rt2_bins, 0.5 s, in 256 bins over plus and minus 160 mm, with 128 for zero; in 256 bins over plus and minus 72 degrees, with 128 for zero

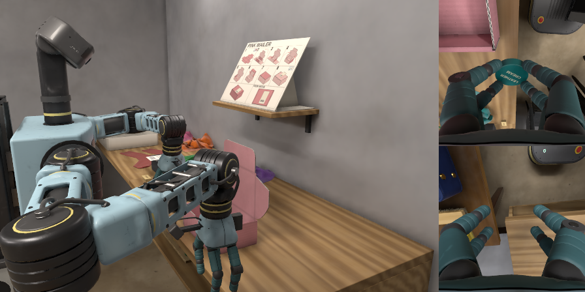R 307 -365 121, 0 0 -100, 2 100 0, 59, tips 19 -37 131, 19 38 131, -19 38 131, -19 -38 131. L 359 121 122, 0 14 -99, -100 -5 0, 26, tips 18 21 130, 19 -21 130, -19 -22 130, -19 21 130. Base. Camera 71 -916 528, 39 89 -24, 91 -41 0

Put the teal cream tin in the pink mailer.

0 128 128 128 128 128 128 120 128 128 128 128 128 128 128 128 128 128 128 128 128 128 128 128 128 128 229 128 128 128 128 128 128 128 128 128 128 128 128 130 89 134
